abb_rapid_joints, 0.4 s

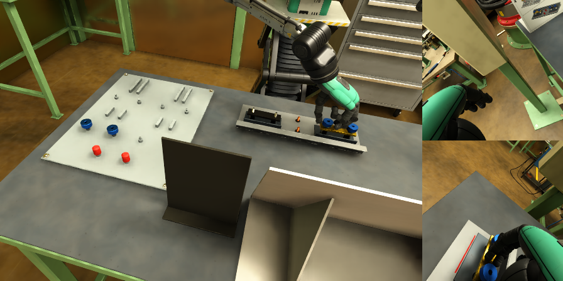R joints 81 30 -94 83 101 -46 -37, 505 6 42, 0 0 -100, 17 99 0, 28, tips 15 25 124, 24 69 125, 6 69 126, -10 41 64, -21 39 59. L joints -4 46 51 123 63 -102 -4, 352 481 229, 0 0 -100, -100 0 0, 96, tips 15 12 123, 21 -106 124, 4 -106 125, -13 -107 122, -28 -104 102. Torso joints 283. Base. Camera 1056 -263 457, -72 -3 -69, -10 99 6
T_ROB_R: MoveAbsJ [81.2,30.1,-94.0,83.1,100.9,-46.1,-36.5], vmax, fine, tool0;
T_ROB_R: g_MoveTo 28.5;
T_ROB_R: Set_thumb [15.3,25.1,124.1];
T_ROB_R: Set_index [23.6,68.7,125.3];
T_ROB_R: Set_middle [6.1,68.6,125.6];
T_ROB_R: Set_ring [-9.9,40.6,64.3];
T_ROB_R: Set_little [-21.4,38.6,58.5];
T_ROB_L: MoveAbsJ [-3.8,45.5,50.9,122.6,62.9,-102.0,-4.3], vmax, fine, tool0;
T_ROB_L: g_MoveTo 96.0;
T_ROB_L: Set_thumb [15.0,12.0,123.1];
T_ROB_L: Set_index [21.1,-105.6,124.2];
T_ROB_L: Set_middle [4.0,-106.2,125.3];
T_ROB_L: Set_ring [-12.6,-106.9,121.5];
T_ROB_L: Set_little [-28.1,-104.4,102.2];
Set_torso [283.3];
Set_base [0.0,0.0,0.0];

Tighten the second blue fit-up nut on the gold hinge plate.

T_ROB_R: MoveAbsJ [78.4,13.0,-85.7,53.3,114.2,-79.7,-91.5], vmax, fine, tool0;
T_ROB_R: g_MoveTo 18.7;
T_ROB_R: Set_thumb [15.3,29.1,124.2];
T_ROB_R: Set_index [23.6,63.7,125.2];
T_ROB_R: Set_middle [6.1,62.6,125.6];
T_ROB_R: Set_ring [-9.9,40.6,65.6];
T_ROB_R: Set_little [-21.2,38.8,58.6];
T_ROB_L: MoveAbsJ [-3.8,45.5,50.9,122.5,62.9,-102.0,-4.3], vmax, fine, tool0;
